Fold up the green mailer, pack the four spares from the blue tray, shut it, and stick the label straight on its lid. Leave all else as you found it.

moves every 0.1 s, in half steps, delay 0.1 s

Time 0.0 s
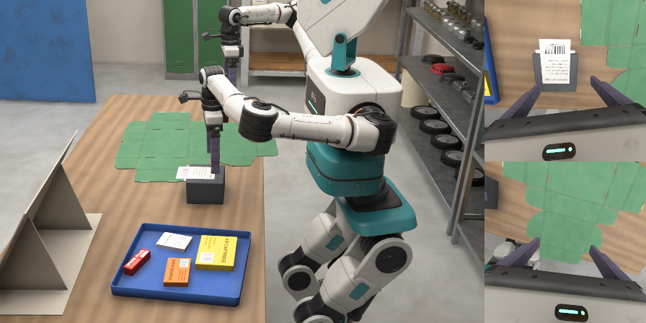C527 R487672715500600500486500599128e546613761 L476696629500600500486500599128e506634560

hold
R500496500 L500496500
R500484500e500484500 L500484500e500484500
R500466500e500466500 L500466500e500466500
R500454500e500456500 L500454500e500456500
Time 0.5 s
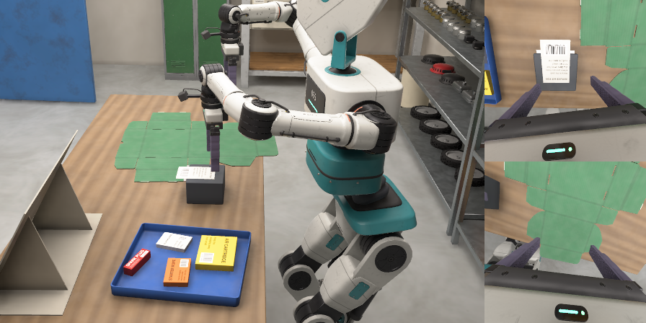C527 R486669715500600500486500599128e546611761 L476694629500600500486500599128e506632560

R500448500e500452498 L500448500e500452500
R500450500e500454498 L500450500e500454500
R500456500e500458500 L500456500e500458500
R500460500e500460500 L500462500e500460500
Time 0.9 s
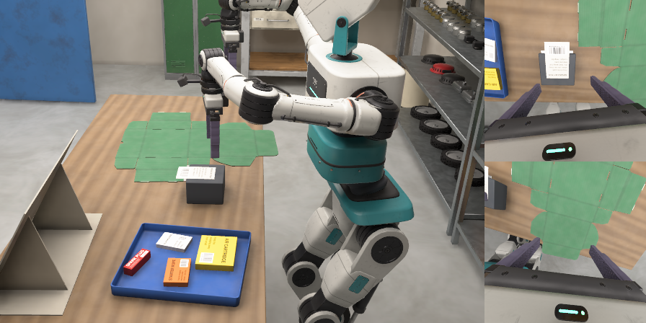C527 R486658715500600500486500599128e546601760 L476682629500600500486500599128e506622560

R500462500e500460500 L500462500e500460500
R500462500e500460500 L500462500e500460500
R500470500e500464502 L500468500e500464500
R500484500e500478502 L500484500e498478498
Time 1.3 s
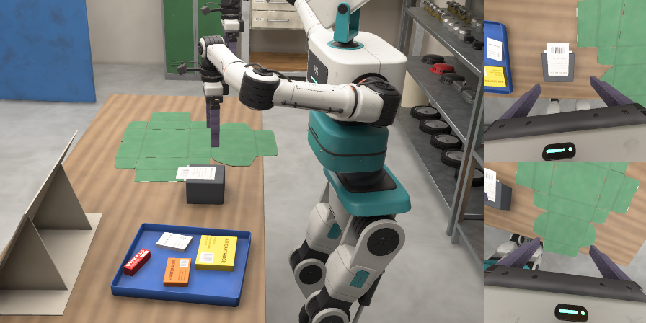C527 R486650715500600500486500599128e546592760 L476674629500600500486500599128e506613560

hold
hold
R500500500
hold
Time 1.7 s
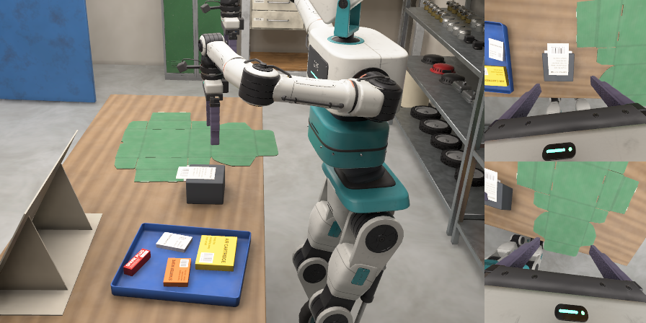C527 R486649715500600500486500599128e546590761 L476673629500600500486500599128e506611560

hold
B496500495
B486500485
B474501471
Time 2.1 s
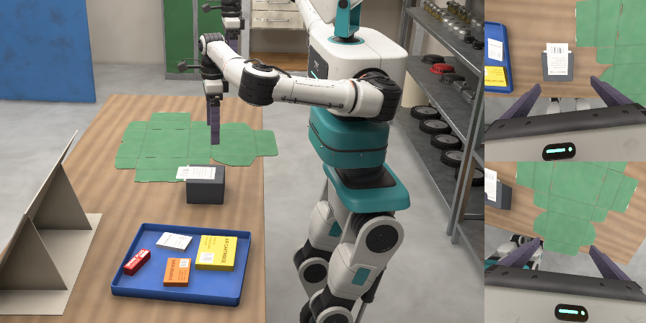C527 R488649716500600500487500599128e547590761 L476673630500600500487500599128e506611561

R508498503 B462501458
L506498503 B452502447
B445503439
L502498502 B440504433
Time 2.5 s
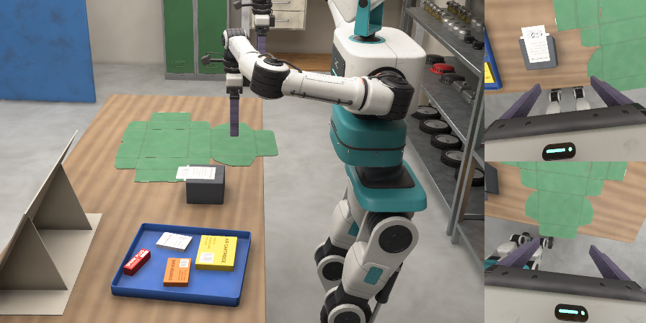C527 R518649731500600500501500600128e578590766 L495673647500600500501500600128e513611572

R502498500 B437504429
B437504429
B440504432
B445504438
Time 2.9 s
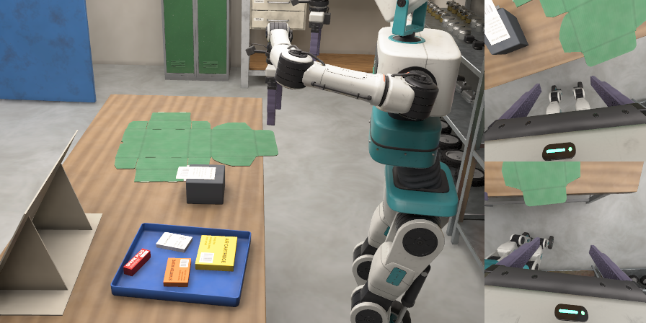C527 R569649744500600500523500597128e633590766 L527673667500600500523500597128e529611590

B452503446
B461502456
R496500499 B472501468
L496502497 B484500482
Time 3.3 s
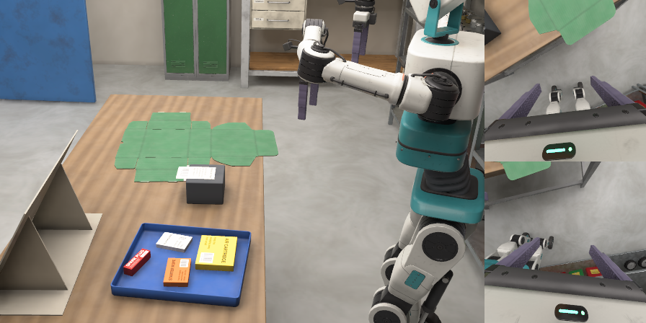C527 R606649746499600500537500593128e677590757 L553673677500600500538500593128e544610601

B496500492
R494502499 L494502499 B507500491
B515500479
B523499465
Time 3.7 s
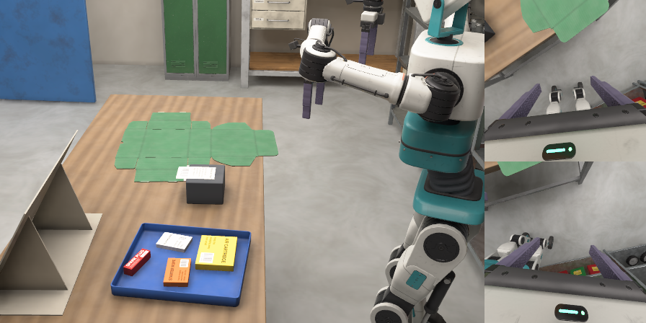C527 R610649747500600500541500591128e685590754 L555673680500600500541500591128e545610604

R501500504 L502500502 B530498453
R501500504 B535498444
L499502504 B540498436
B544497430
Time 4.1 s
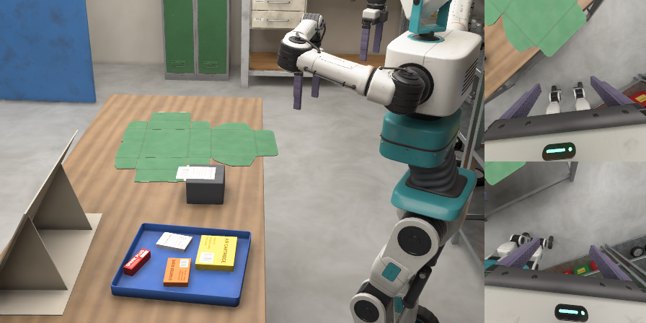C527 R617649759500600500554500584128e690590755 L552673701500600500554500584128e532611625

B547497427
R502502502 B548497426
B547496426
B544496429
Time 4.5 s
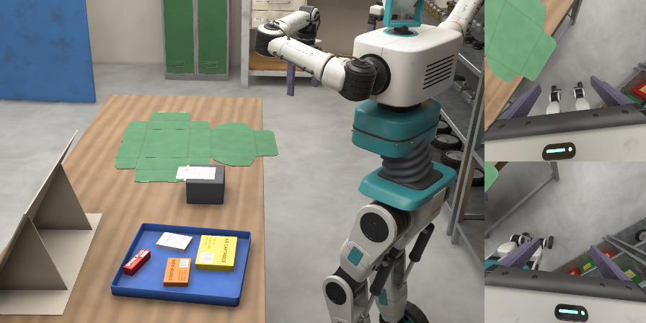C527 R629649774500600500572500570128e700590753 L553673732500600500572500570128e517611662

B541497435
B536498443
R498498498 B530499453
L500498498 B523500464
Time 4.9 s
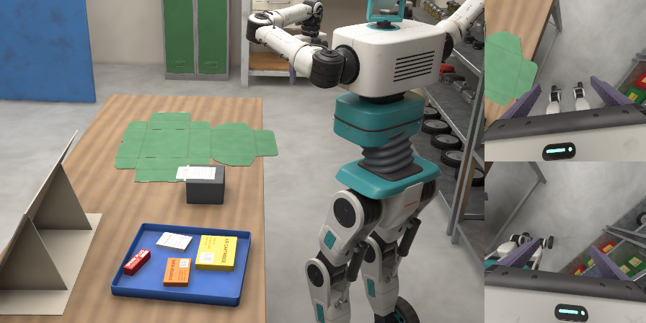C527 R643649785500600500584500555128e709590750 L560673758500600500584500555128e511611698

B516500475
R498500498 B508500488
R498500500 L498500498 B502500501
B502500512
